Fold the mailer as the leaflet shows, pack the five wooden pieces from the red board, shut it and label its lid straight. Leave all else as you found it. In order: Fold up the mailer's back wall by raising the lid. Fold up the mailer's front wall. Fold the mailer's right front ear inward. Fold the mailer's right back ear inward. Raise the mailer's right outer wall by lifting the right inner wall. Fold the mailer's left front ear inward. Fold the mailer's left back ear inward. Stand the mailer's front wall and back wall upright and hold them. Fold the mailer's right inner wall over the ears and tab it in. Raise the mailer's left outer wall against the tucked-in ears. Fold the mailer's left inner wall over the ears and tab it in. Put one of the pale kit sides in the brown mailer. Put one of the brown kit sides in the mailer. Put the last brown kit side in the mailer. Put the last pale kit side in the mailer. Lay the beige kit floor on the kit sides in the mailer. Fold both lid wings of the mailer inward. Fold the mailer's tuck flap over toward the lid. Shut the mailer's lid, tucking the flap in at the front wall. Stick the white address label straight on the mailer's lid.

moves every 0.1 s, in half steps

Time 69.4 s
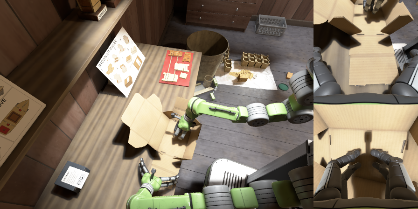C555 R524740365467594487525522594024t518480646i518519647m482525648r482480647e620694367 L496737314534561571590500457126t519601627i518398629m482398629r482602629e550684272

R503526500m500501501 L500518558499512499500
Rm500501501 L500520569499514499500
Rm500501502 L504518571497514497500
R504522496 L514512569497514497500
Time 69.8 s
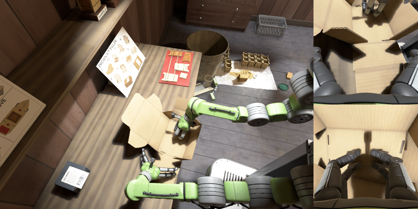C555 R524741366467594487525522594024t518480646i518519647m482522645r482480647e620694367 L497741328542561567585498448126t519601627i518398629m482398629r482602629e544681279

Rm500502503 L524506556499512499500
Rm500502503 L532502525500508500500
L534496496501504501500
Rm500502504 L535490484503504503500
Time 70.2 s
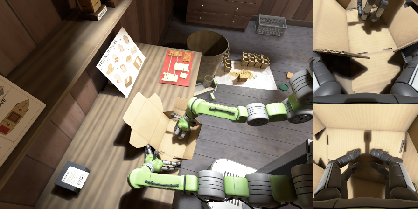C555 R524741366468594487525521594024t518480646i518519647m482521645r482480647e620694367 L503742334547562563582497443126t519601627i518397628m482398629r482602629e547683283

L535488487503504506500
L534496491509504511500
L531506497514500517500
Rm500503504 L520510505513494515500i500501501
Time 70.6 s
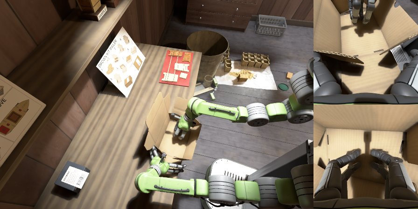C555 R524741366468594487525521594024t518480646i518519647m482520646r482480647e620694367 L509741332542562567581507442126t519601627i518397628m482398629r482602629e558688280

L512508511509490511500e545538493
L510506518503484506500
L512502522500478503500
L515502525500476500500i500502502
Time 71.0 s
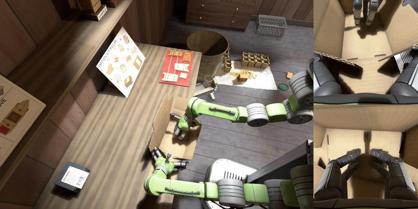C555 R524740366468594488525521594024t518480646i518519647m482520647r482480647e620695367 L511742335529561574588513454126t519601627i518396627m482398629r482602629e568695279

L513500521500480500500t500496503m500505503r500495503
L506494514497490497500t500497502i500506505m500504503r500496503
Rm500503503 L497488506496498493500t500495504i500510508m500506505r500494505
Rm500505503 L492486503496500493500i500509507
